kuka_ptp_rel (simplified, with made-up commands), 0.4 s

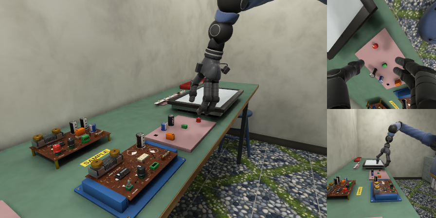R joints 124 36 -116 127 -67 5 28, 664 -129 103, 24 4 -97, -85 49 -19, 80, tips 0 -58 177, 15 46 178, -15 44 178. Torso joints 523. Camera 279 472 311, 65 -69 -31, -73 -69 -1

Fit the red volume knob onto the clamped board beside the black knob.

PTP_REL {A1 -1.39, A2 -0.34, A3 -2.41, A4 -9.50, A5 -3.27, A6 11.61, A7 -4.47}
GRIP(45.8)
SET_thumb({thumb_x 0.0, thumb_y 14.2, thumb_z 0.0})
SET_index({index_x 0.0, index_y -15.2, index_z 0.1})
SET_middle({middle_x 0.0, middle_y -14.0, middle_z 0.1})
